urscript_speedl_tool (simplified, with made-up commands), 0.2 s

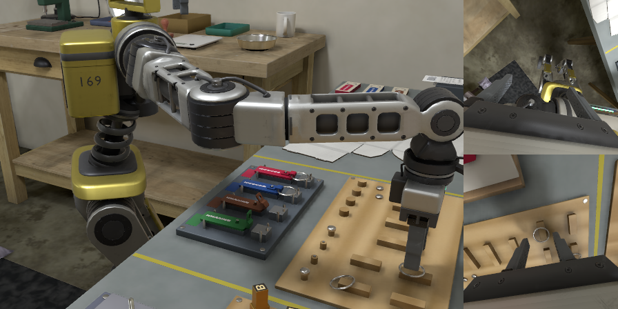R 267 412 616, 0 100 0, -46 0 -89, 48. L -139 155 1388, 0 100 0, 26 0 -96, 110. Base. Camera 457, 0 39 92, 100 0 0

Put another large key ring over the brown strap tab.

right: speedl(in_tool([0.000, 0.000, 0.000, 0.00, 0.00, 0.00]), a=5)
right: rq_move(144)
left: speedl(in_tool([0.000, 0.000, 0.000, 0.00, 0.00, 0.00]), a=5)
left: rq_move(0)
set_base([0.000, 0.000, 0.00])
